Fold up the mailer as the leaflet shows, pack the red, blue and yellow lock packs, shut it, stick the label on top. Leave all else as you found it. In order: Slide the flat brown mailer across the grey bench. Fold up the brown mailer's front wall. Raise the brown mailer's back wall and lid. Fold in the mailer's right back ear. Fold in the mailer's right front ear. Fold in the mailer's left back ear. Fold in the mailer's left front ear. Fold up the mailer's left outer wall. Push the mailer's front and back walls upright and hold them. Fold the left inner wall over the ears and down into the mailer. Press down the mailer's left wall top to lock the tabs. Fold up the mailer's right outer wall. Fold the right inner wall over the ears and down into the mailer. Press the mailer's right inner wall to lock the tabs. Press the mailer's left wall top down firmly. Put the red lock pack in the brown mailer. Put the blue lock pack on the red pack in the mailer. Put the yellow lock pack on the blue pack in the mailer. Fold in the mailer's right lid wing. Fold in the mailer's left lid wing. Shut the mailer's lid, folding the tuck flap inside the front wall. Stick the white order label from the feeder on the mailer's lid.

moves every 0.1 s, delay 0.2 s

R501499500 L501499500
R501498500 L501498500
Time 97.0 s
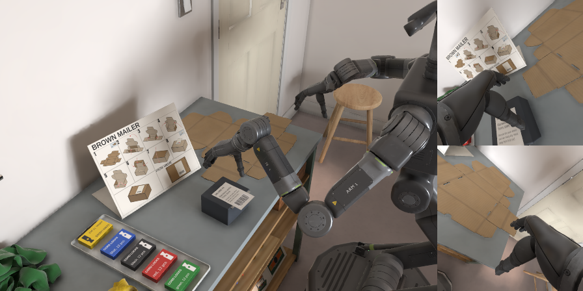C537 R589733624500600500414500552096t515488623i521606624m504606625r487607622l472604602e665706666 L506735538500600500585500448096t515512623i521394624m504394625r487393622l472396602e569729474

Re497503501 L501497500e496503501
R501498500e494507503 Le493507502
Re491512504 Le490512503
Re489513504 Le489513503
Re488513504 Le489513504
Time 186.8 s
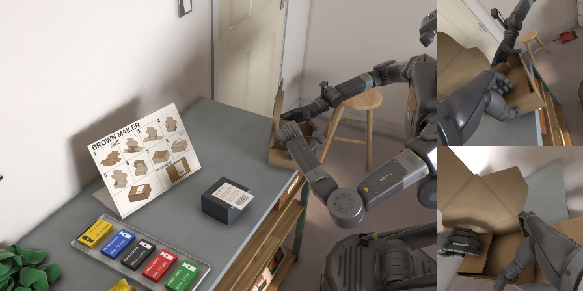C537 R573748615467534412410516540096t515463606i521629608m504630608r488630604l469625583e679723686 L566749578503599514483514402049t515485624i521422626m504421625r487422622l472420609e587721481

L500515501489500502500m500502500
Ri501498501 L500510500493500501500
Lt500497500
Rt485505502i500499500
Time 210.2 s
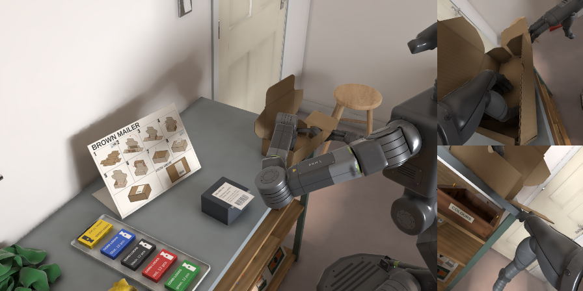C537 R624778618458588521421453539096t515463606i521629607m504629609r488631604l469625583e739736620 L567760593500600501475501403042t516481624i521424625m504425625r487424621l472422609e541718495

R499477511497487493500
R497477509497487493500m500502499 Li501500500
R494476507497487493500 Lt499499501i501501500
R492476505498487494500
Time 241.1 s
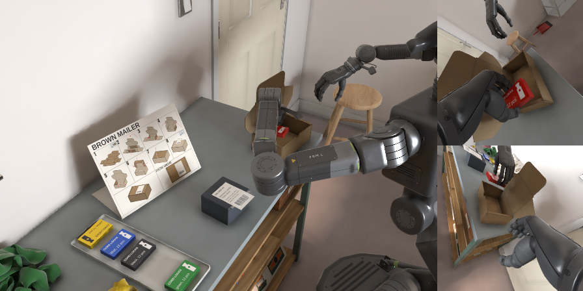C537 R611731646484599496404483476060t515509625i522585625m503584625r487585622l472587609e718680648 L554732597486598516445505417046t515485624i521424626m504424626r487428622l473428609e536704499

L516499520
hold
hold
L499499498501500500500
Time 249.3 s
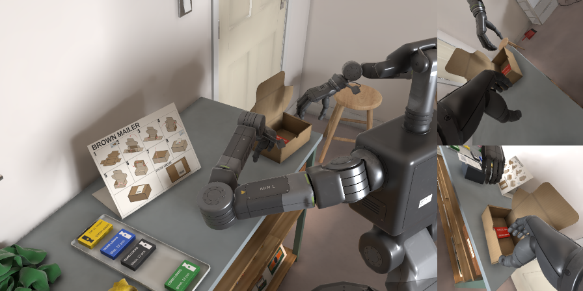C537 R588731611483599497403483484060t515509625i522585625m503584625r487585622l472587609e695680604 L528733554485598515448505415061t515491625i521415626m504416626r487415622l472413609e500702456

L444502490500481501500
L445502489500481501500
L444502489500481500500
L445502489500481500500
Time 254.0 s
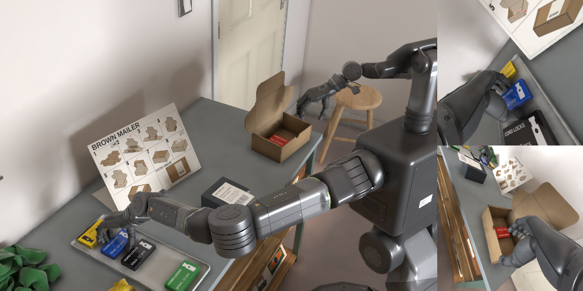C537 R588731611483599497403483484060t515509625i522585625m503584625r487585622l472587609e694680604 L426759479485598485586505449059t515490624i521416626m504417626r487417622l472415609e509687423

Lt500495500i500504499m500506499r500505500l500504500
Li500505500m500505500r500505500l500504500
Lt501500500i500505500m500499500r500505500l500504500
Li500505500r500505500l500504500
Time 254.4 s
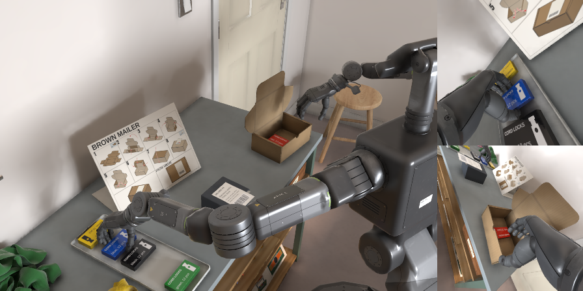C537 R588731611483599497403483484060t515509625i522585625m503584625r487585622l472587609e694680604 L426759479485598485586505449051t514488624i521421625m504424625r487423622l472421609e509687423

Li500505500r500505500l500505500
Lt501491500i500503500m500503500r500501500l500503500
Lt501482498i499506499m500506499r500502499
Lt502474496i499509498m500507499r500503499
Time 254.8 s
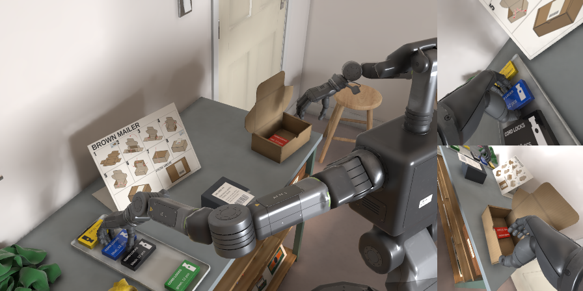C537 R587731611483599497403483484060t515509625i522585625m503584625r487585622l472587609e694680604 L426759479485598485586505449051t515490624i521425626m504422625r487428622l472426609e509687423

Lt502476496
L500500500t502476496i500512498m500508499r501502500l500502500
Li500513498m500508498
Lr501503500
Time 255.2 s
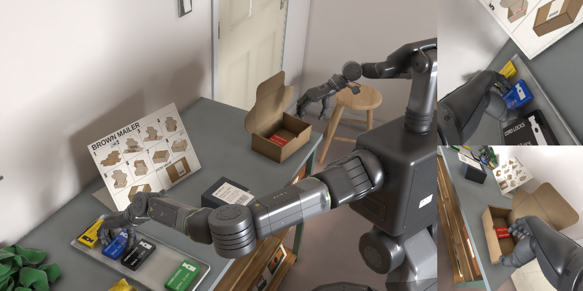C537 R588731611483599497403483484060t515509625i522585625m503584625r487585622l472587609e694680604 L426759479485598485586505449046t515487624i521425625m504425625r488427622l472428609e509687423

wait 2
R513499508 L501491500
R525499516 L501481500
R533499521 L501469500
R533499520 L502462500
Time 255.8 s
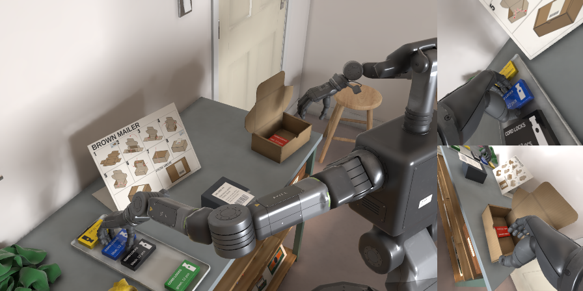C537 R591731614483599497403483484060t515509625i522585625m503584625r487585622l472587609e698681603 L425757479485598485586505449046t515487624i521425626m504425625r488428622l472429609e509686423

R522499513 L501453500500503500500
L503447501500507500500
L516450507500512500500
L532460514500516500500t500476496r500503499e511486484
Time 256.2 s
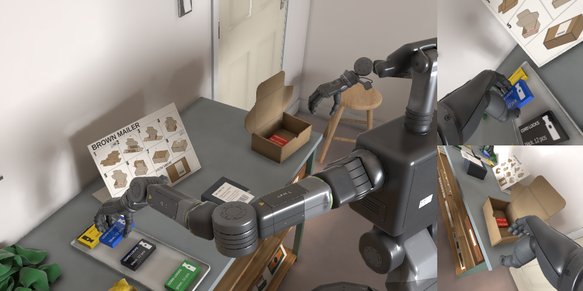C537 R600731620483598497403483484060t515509625i522585625m503584625r487585622l472587609e704683601 L426737479484598486583506444046t515487624i521425626m504425625r488428622l472429609e511682420

L545474521500517500500
L552487525500516500500
L556496526500515499500r500501500
L557500527500515499500
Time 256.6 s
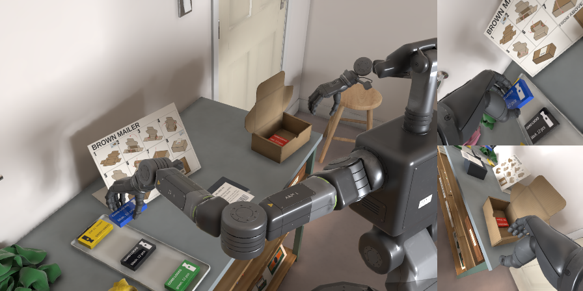C537 R600731620483599497403483484060t515509625i522585625m503584625r487585622l472587609e704683601 L440729486481597489570506429046t515487624i521425626m504425625r488430621l472429609e515676414

L556501527500515499500
L556501527500515499500
L555500526500514499500
L556500527500514500500
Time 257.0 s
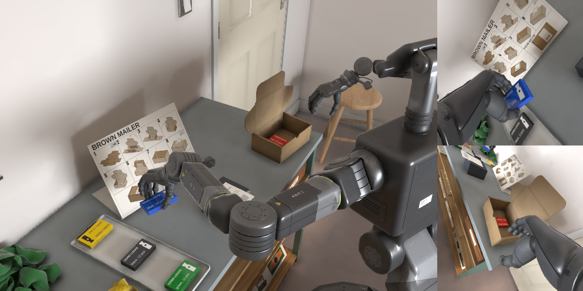C537 R600731620483599497403483484060t515509625i522585625m503584625r487585622l472587609e704683601 L461729496479598492555505417046t514486624i521425626m504425625r488429621l472429609e519672410

L557501527500515500500
L556501527500515499500
L555501527500515499500
L554500527501514499500
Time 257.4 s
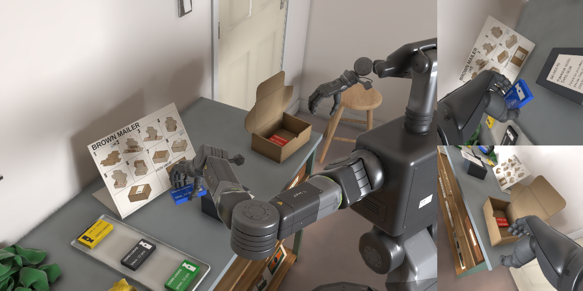C537 R600731620483599497403483484060t515509625i522585625m503584625r487585622l472587609e704683601 L486729508478598497535505407046t514486624i521425626m504425625r488429621l472429609e519672410

L553500529501514500500
L552500531500514500500
L550501536500515500500
L547501539500515499500
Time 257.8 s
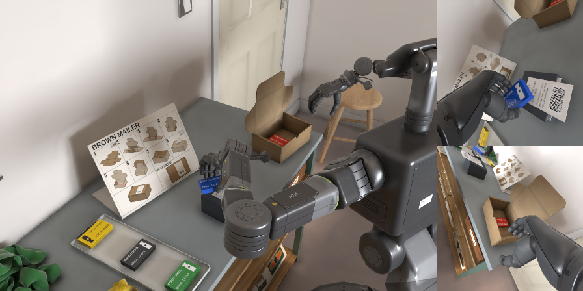C537 R600731620483599497403483484060t515509625i522585625m503584625r487585622l472587609e704683601 L503730518478598501519505402046t514486624i521425626m504425625r488429621l472429609e514677416

L542500543500515499500
L538500545500515499500e478538558
L534500548500515500500e482534562
L532500550500515500500e487529565
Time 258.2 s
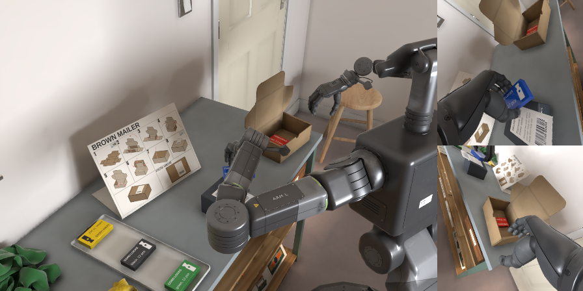C537 R600731620483599497403483484060t515509625i522585625m503584625r487585622l472587609e704683601 L520730535480598505499505400046t514486624i521425626m504425625r488429621l472429609e504693434

L531500551501514500500
L529500551501514500500
L529500552501514500500
L529500551500514500500
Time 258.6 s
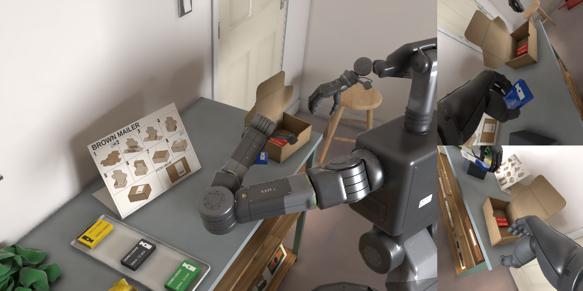C537 R600731620483599497403483484060t515509625i522585625m503584625r487585622l472587609e704683601 L534731558481598509477505403046t514486624i521425626m504425625r488429621l472429609e500704460

R501499499 L529500551500514500500
L529500551501514500500
L530499552501515500500
L529500551501514500500
